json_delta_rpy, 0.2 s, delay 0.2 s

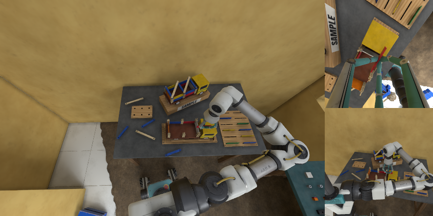R 354 -367 992, 2 -1 -100, -97 23 -2, 1, tips 0 -8 199, 5 4 199, -4 3 199. Base. Camera 99 -29 1816, 48 -12 -87, -26 -97 -1

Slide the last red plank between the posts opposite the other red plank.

{"arm": {"position": {"x": -1.4, "y": 16.4, "z": -7.3}}}
